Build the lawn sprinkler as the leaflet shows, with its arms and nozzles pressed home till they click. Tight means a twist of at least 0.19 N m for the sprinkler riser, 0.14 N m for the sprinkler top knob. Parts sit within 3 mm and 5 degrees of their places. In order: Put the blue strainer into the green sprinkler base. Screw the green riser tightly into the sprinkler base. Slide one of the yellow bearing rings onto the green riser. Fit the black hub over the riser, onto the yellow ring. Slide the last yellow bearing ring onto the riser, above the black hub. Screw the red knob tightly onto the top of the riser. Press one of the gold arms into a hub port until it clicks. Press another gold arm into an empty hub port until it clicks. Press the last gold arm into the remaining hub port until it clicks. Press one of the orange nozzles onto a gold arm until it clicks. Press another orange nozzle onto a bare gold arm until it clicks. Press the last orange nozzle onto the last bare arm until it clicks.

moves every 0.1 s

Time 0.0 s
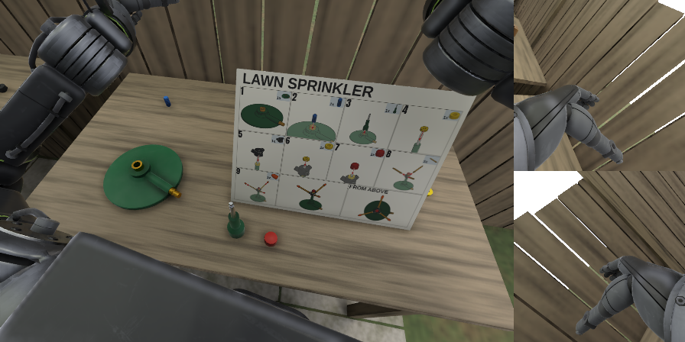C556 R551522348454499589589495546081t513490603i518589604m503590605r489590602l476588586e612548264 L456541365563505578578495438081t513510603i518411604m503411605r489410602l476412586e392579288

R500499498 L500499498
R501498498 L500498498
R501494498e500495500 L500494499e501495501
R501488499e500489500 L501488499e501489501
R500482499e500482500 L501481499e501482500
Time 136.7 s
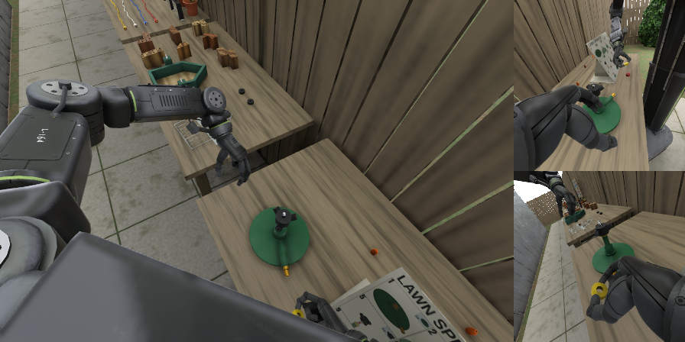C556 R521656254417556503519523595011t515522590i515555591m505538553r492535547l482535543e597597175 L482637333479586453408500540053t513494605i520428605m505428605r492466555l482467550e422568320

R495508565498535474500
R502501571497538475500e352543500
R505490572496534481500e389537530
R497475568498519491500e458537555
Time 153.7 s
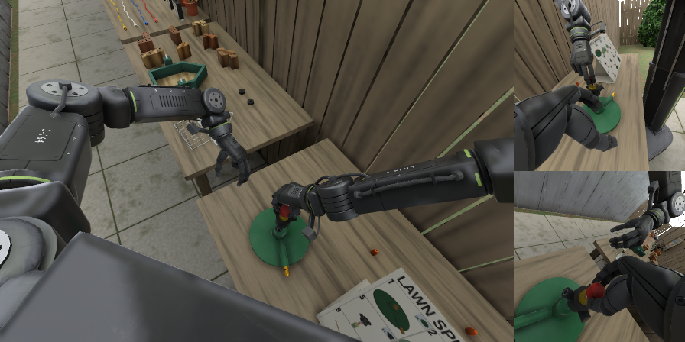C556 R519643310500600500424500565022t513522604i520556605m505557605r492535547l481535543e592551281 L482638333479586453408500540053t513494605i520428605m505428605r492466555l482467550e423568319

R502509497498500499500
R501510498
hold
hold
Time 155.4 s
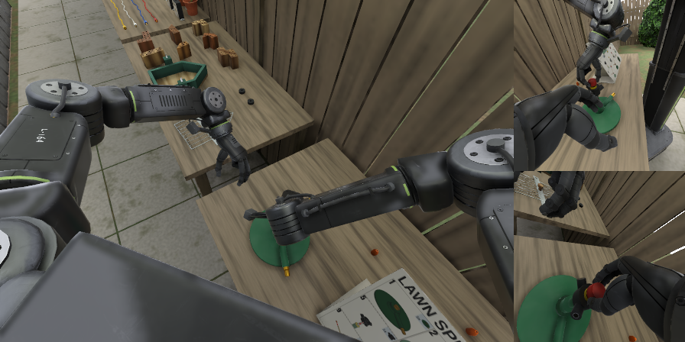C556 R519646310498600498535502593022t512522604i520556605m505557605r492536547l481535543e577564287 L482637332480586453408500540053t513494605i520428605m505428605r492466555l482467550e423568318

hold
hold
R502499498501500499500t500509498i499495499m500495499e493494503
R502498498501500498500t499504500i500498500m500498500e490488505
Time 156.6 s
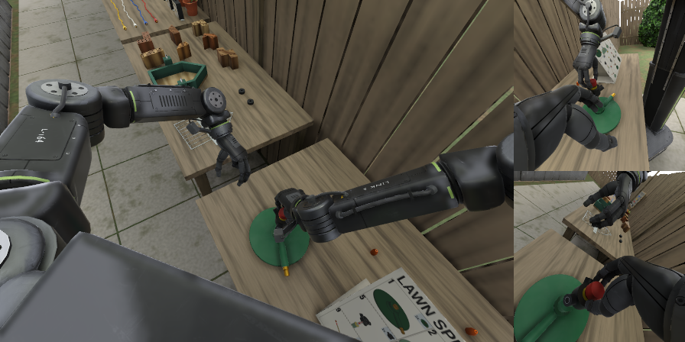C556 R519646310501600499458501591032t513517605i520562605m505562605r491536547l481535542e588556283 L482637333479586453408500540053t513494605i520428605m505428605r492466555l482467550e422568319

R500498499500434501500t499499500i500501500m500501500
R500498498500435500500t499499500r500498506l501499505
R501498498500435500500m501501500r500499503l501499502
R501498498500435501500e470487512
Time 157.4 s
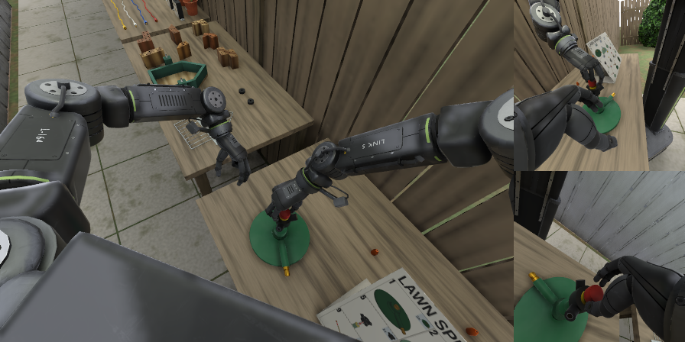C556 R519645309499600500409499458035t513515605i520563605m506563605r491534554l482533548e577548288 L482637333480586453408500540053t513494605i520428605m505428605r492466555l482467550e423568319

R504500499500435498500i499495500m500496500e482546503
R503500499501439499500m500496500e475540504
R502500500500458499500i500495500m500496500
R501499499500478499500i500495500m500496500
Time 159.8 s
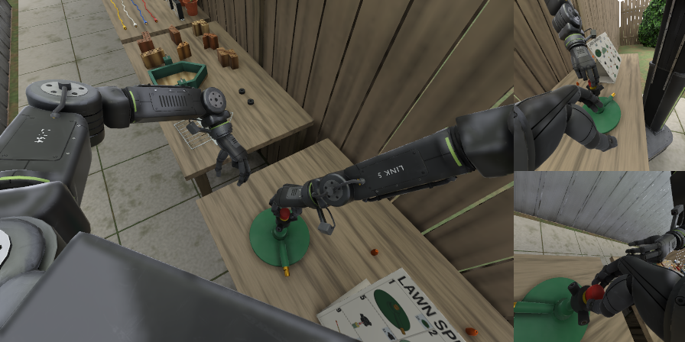C556 R519646309498600500407498537022t512520604i520552605m505555605r492535548l482535543e582542286 L482637332480586453408500540053t513494605i520428605m505428605r492466555l482467550e423568319

R503499499500524498500e493494502
R503499499500525498500
R503499499500525499500l500501500e497500501
R503499499500528500500t502510498i499492498m500493498e501506500
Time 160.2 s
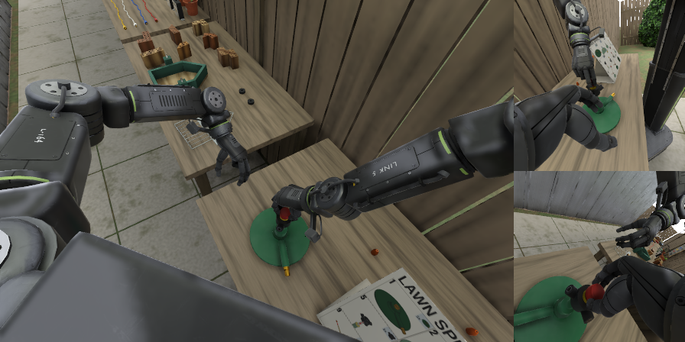C556 R519646310500600500422500562022t513520604i520554605m505556605r492536547l482535543e580541287 L482637333480586453408500540053t513494605i520428605m505428605r492466555l482467550e423568319

R502499499500540501500t502511498e509521498
R502499499500553501500t501512497i499491497m500492497e519541494
R502499498500561500500e521564490
R503499498499564499500e511573489
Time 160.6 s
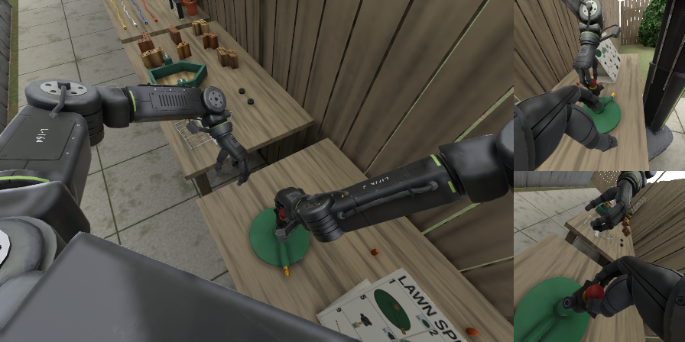C556 R519645310499600500473499596022t513520604i520553605m506555605r492536547l481535543e585552285 L482637333479586453408500540053t513494605i520428605m505428605r492466555l482467550e422568319

R503500497499565499500m499494498e489556498
R502500497499561499500t501509498i499494498m499495498e458510516
R502499497501543499500t499502500i499498500m500498500e456485520
Rt499498500i500499500m501500500
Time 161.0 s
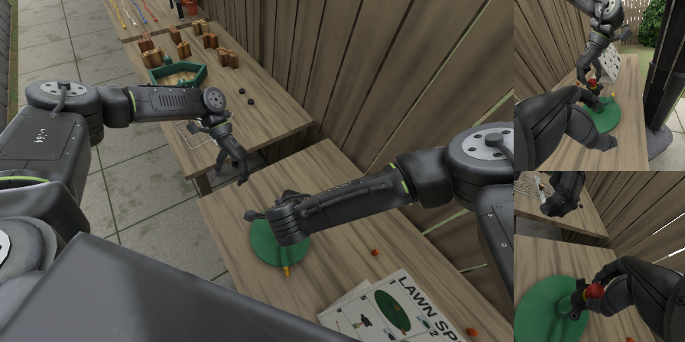C556 R520646310500600499535501594023t514520604i521555606m505556606r492536547l481535543e577562287 L482637332480586453408500540053t513494605i520428605m505428605r492466555l482467550e423568318

R502499497501505500500t499498500i499500500m501501500
R502500498500493501500t499497500i500501499m500501499
R501500498500473501500t500497500i499501499m500501499
R500500499500454501500t500495500i499505499m499506499r500500501l500500501e533494488
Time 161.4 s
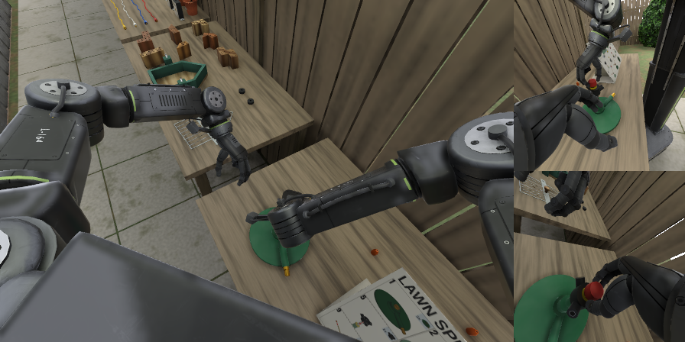C556 R520646310500600499521501598029t513517604i521558605m506558605r492536547l481535543e576559288 L482637332479586453408500540053t513494605i520428605m505428605r492466555l482467550e423568319

R500499499500440501500t500498500i499507500r500500503l500498502e549498479
R500499499501435501500r500499503l501498505e541488482
R501499500502434501500i500502500r500498505l500499503
R500499499501434501500m500500501r500499503e505462499
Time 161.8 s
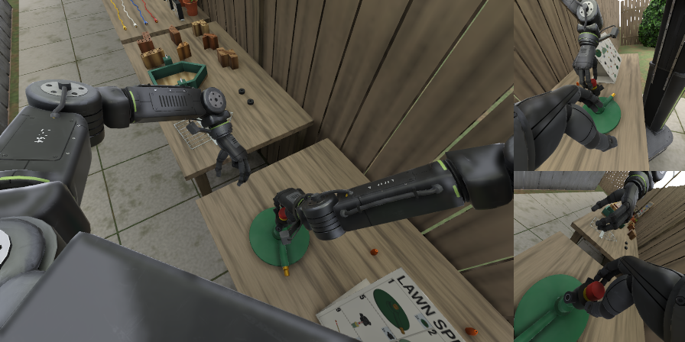C556 R519647310501600500448501585036t513515604i520564605m505564605r492534552l482534547e588555283 L482637333479586453408500540053t513494605i520428605m505428605r492466555l482467550e422568319

R500498499500434501500r500500503l500500501
R500498499500434501500r500500503l501499503
R501498499500435501500r500500502l500500501
R501498498500435501500l500500501e470488512
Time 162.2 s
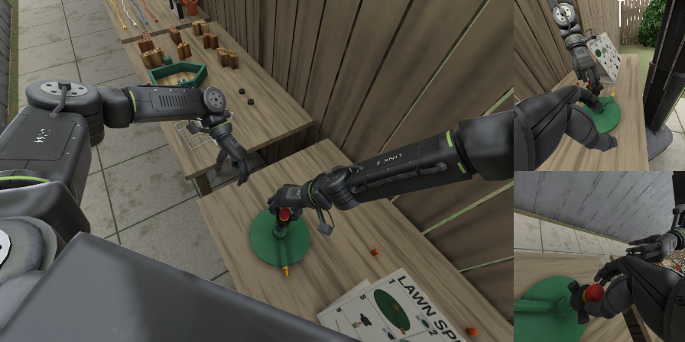C556 R519646310500600501403499524036t513515604i520564605m505563606r492534555l482533549e584544285 L482637333480586453408500540053t513494605i520428605m505428605r492466555l482467550e423568319

R502498498499434500500r500500501l500500501e477506510
R502499497499434499500e485522507
R504500497500434498500e488535506 Le503501501
R505501498500435498500t499500500i500497500m500496499e484541505
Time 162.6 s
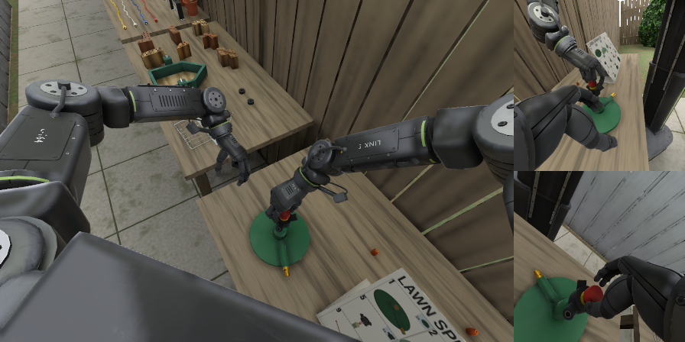C556 R518646309498600500415499448036t513515604i520563605m505563606r492534555l482533550e577549288 L482637332479586453408500540053t513494605i520428605m505428605r492466555l482467550e422568319

R505500499500435498500i500495500m500494499e478545505
R504500500500440498500m500495500e474541504
R504500500500459498500i500496500m500496500
Ri500496500m500496500
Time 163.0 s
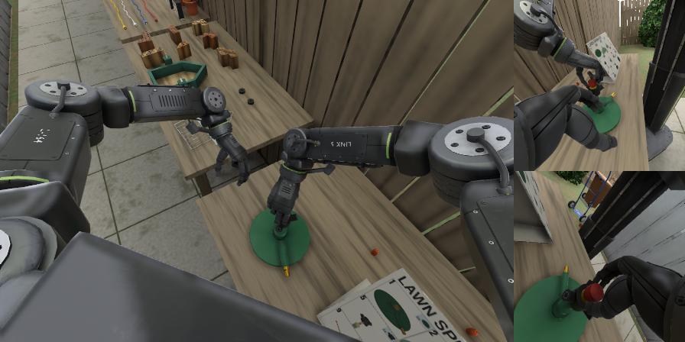C556 R519646309499600499461499408031t513515604i520558605m505557605r492534555l482533550e571562289 L482637332480586453408500540053t513494605i520428605m505428605r492466555l482467550e423568318

Ri500496500m500495500
Ri500495500m500496500
Ri500495500m500501500
Ri500495500
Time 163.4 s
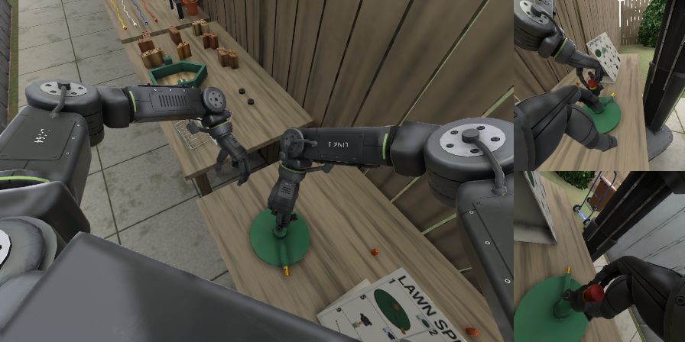C556 R520646310500600500464500407028t513515604i521554606m505556605r492534555l482533550e570562290 L482637333480586453408500540053t513494605i520428605m505428605r492466555l482467550e423568319

Rt500504500i499499499m500497499
R501499499501502500500t501509499i499497498m500494498r500500498l501500499
R501499499501510500500t501513498i498495498m500492498l501500498
R501499499501529500500t501512497i499494498r500500497e526503492
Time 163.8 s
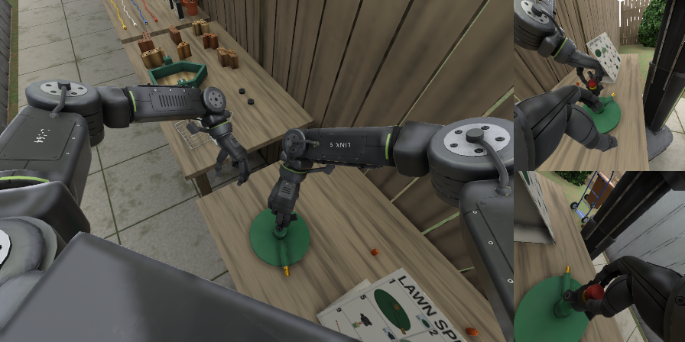C556 R520646309501600500457500410022t513519604i520554605m505555605r492534554l482533548e571562289 L482637333480586453408500540053t513494605i520428605m505428605r492466555l482467550e423568319

R501499499500547500500i499493498m500491497l500500498
R501499499500559501500t501511498r500500498l500500498
R501499500500563501500r500500498
R501499500500565501500r500500498l501501498
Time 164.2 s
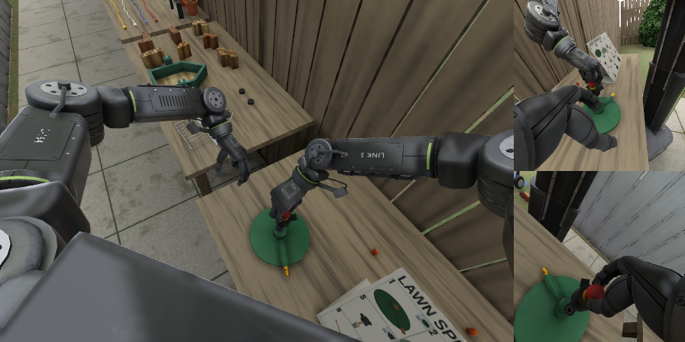C556 R519646310501600500410501456022t512520604i520553605m506555605r492534551l482533546e584561285 L482637333480586453408500540053t513494605i520428605m505428605r492466555l482467550e423568319

R502499500500563501500r500500498
R501499499500554501500
R501499499500545501500r500500498l500500498
R501498499500540501500
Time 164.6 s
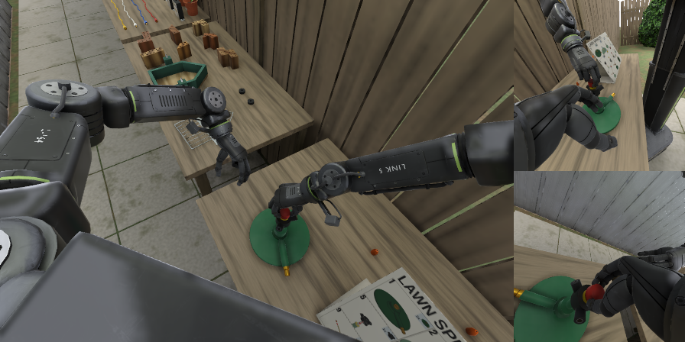C556 R519646310500600500402500518022t512520604i520553605m506555605r492534549l483534544e587549284 L482637333480586453408500540053t513494605i520428605m505428605r492466555l482467550e423568319

R502498499500535501500e476470509
R503499499501531500500r500501499l500501499e484483505
R504499499501528499500e493495502
R504499498500527499500e497498501
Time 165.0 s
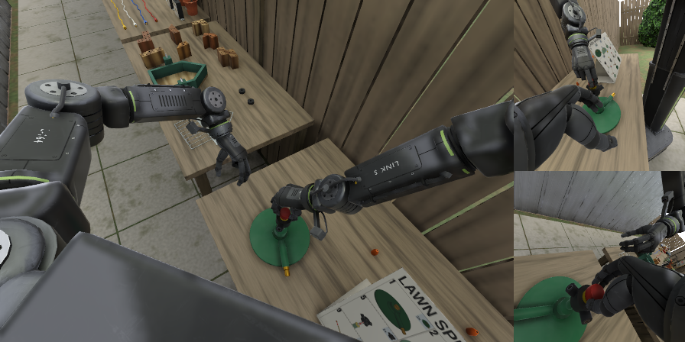C556 R519646310500600500415499553022t513520604i520553605m506555606r492535548l482535543e581541286 L482637332480586453408500540053t513494605i520428605m505428605r492466555l482467550e423568319

R503499498500527499500t502511497m499490496r499501499e501504500
R502499499500537500500e506516499
R502499499500550501500e515533496
R502499498500560501500e521558491
